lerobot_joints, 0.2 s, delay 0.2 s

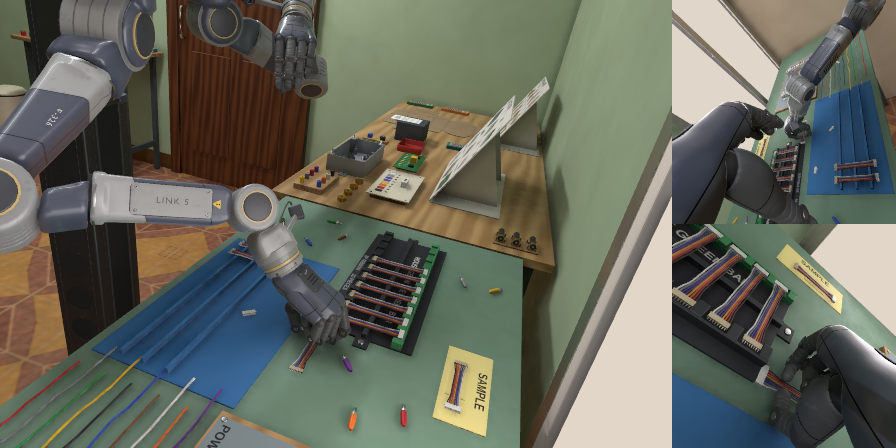R joints 88 52 -113 106 17 -56 54, 443 -307 -4, 2 0 -100, 97 -23 2, 2, tips 17 34 106, 19 59 108, 6 45 63, -10 42 57, -21 41 52. L joints 41 68 -48 131 95 -83 5, 287 22 318, 5 -25 -97, -18 95 -26, 96, tips 15 12 123, 21 -106 124, 4 -106 125, -13 -107 122, -28 -104 102. Torso joints 582. Base. Camera 490 -893 490, -6 90 -44, 98 13 12
{"right_j1.pos": 88.2, "right_j2.pos": 52.4, "right_j3.pos": -113.5, "right_j4.pos": 106.5, "right_j5.pos": 16.9, "right_j6.pos": -56.2, "right_j7.pos": 53.7, "right_grip.pos": 2, "right_thumb_x.pos": 17.5, "right_thumb_y.pos": 34.5, "right_thumb_z.pos": 106.4, "right_index_x.pos": 18.8, "right_index_y.pos": 58.6, "right_index_z.pos": 107.9, "right_middle_x.pos": 6.1, "right_middle_y.pos": 44.5, "right_middle_z.pos": 63.1, "right_ring_x.pos": -9.9, "right_ring_y.pos": 41.6, "right_ring_z.pos": 56.6, "right_little_x.pos": -21.5, "right_little_y.pos": 40.9, "right_little_z.pos": 51.6, "left_j1.pos": 41.2, "left_j2.pos": 68.4, "left_j3.pos": -48.4, "left_j4.pos": 131.3, "left_j5.pos": 95.2, "left_j6.pos": -83.2, "left_j7.pos": 5.0, "left_grip.pos": 100, "left_thumb_x.pos": 15.1, "left_thumb_y.pos": 12.0, "left_thumb_z.pos": 123.1, "left_index_x.pos": 21.1, "left_index_y.pos": -105.7, "left_index_z.pos": 124.2, "left_middle_x.pos": 4.0, "left_middle_y.pos": -106.2, "left_middle_z.pos": 125.3, "left_ring_x.pos": -12.5, "left_ring_y.pos": -106.9, "left_ring_z.pos": 121.5, "left_little_x.pos": -28.1, "left_little_y.pos": -104.4, "left_little_z.pos": 102.2, "t1.pos": 582.1, "forward.pos": 0.0, "left.pos": 0.0, "turn_left.pos": 0.0}

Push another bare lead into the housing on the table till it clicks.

{"right_j1.pos": 87.0, "right_j2.pos": 51.2, "right_j3.pos": -113.5, "right_j4.pos": 106.2, "right_j5.pos": 15.8, "right_j6.pos": -57.0, "right_j7.pos": 54.4, "right_grip.pos": 0, "right_thumb_x.pos": 20.1, "right_thumb_y.pos": 54.7, "right_thumb_z.pos": 93.9, "right_index_x.pos": 22.4, "right_index_y.pos": 39.9, "right_index_z.pos": 95.3, "right_middle_x.pos": 6.1, "right_middle_y.pos": 44.4, "right_middle_z.pos": 62.9, "right_ring_x.pos": -10.4, "right_ring_y.pos": 42.0, "right_ring_z.pos": 55.8, "right_little_x.pos": -21.1, "right_little_y.pos": 41.0, "right_little_z.pos": 51.4, "left_j1.pos": 41.3, "left_j2.pos": 68.3, "left_j3.pos": -48.4, "left_j4.pos": 131.1, "left_j5.pos": 95.3, "left_j6.pos": -83.2, "left_j7.pos": 4.7, "left_grip.pos": 100, "left_thumb_x.pos": 15.1, "left_thumb_y.pos": 12.0, "left_thumb_z.pos": 123.1, "left_index_x.pos": 21.1, "left_index_y.pos": -105.7, "left_index_z.pos": 124.2, "left_middle_x.pos": 4.0, "left_middle_y.pos": -106.2, "left_middle_z.pos": 125.3, "left_ring_x.pos": -12.5, "left_ring_y.pos": -106.9, "left_ring_z.pos": 121.5, "left_little_x.pos": -28.1, "left_little_y.pos": -104.4, "left_little_z.pos": 102.2, "t1.pos": 581.7, "forward.pos": 0.0, "left.pos": -0.1, "turn_left.pos": 0.0}
